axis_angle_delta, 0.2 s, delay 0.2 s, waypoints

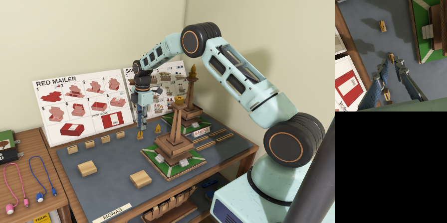R 653 45 91, 0 0 -100, -100 0 0, 18. Base. Camera -141 525 674, 69 -55 -48, -59 -81 8

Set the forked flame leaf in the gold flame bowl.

position: 0.0 0.0 -2.4
base: 0.0 0.0 0.0
